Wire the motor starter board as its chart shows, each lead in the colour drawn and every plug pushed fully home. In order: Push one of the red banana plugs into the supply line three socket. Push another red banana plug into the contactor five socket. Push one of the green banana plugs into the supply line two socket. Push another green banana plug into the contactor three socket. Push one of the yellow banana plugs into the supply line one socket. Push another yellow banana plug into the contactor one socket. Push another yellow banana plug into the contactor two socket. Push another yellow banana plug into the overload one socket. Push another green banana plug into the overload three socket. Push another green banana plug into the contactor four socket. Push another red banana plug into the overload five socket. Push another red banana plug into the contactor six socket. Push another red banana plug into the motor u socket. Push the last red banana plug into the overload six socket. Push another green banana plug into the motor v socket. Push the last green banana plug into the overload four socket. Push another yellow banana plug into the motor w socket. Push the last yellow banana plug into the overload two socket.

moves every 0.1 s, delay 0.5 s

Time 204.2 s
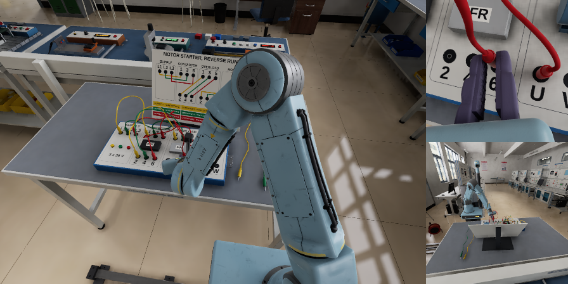C550 R477646364484557580598499521010e524545329 E508550

R500510500e503510509
R500503500e503503503
R500501500
R500502500
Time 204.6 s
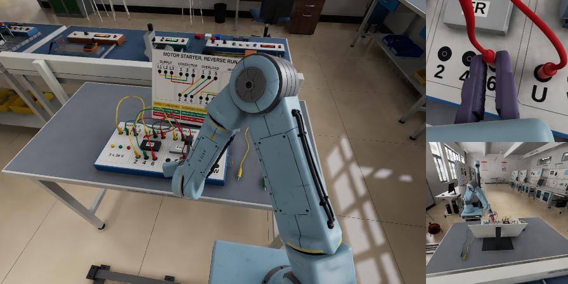C550 R476649364483557581598499521010e524549332 E508550

R500503500
hold
R500504500
hold
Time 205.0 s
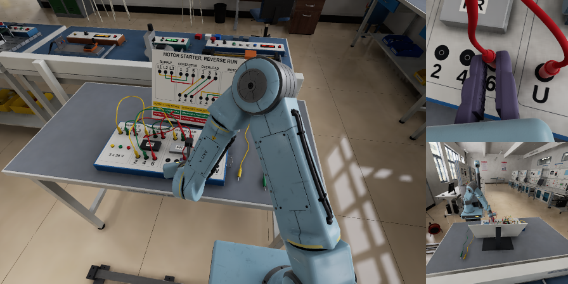C550 R476651364483556581598499521010e525552335 E508550

hold
hold
hold
hold
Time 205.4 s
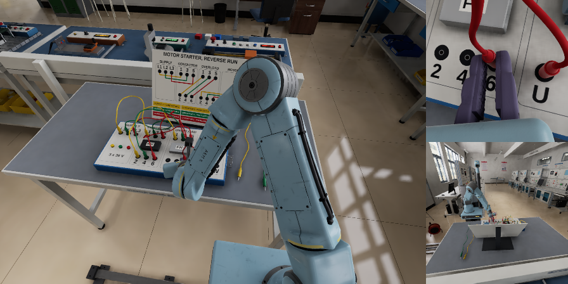C550 R476651364483556581598499521010e526552335 E508550

hold
hold
hold
hold
